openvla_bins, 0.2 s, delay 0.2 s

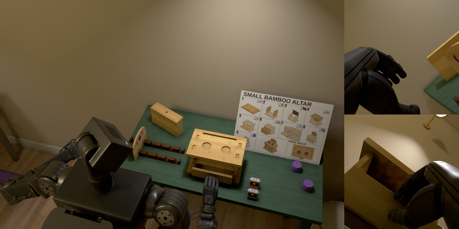R 166 301 1513, 18 -57 80, -3 -82 -58, 14, tips 12 26 104, 18 53 106, 3 52 105, -10 54 103, -23 55 92. L -312 96 1645, 47 9 88, -39 91 11, 43, tips 12 -11 104, 18 -67 105, 3 -67 105, -10 -67 102, -24 -69 92. Base. Camera 1342, -6 -71 -70

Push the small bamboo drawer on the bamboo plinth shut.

131 121 135 128 128 128 45 128 128 128 128 128 128 128 128 128 128 128 128 128 128 128 128 128 128 128 128 128 137 128 128 128 128 128 128 128 128 128 128 128 128 128 128 128 128 128 128
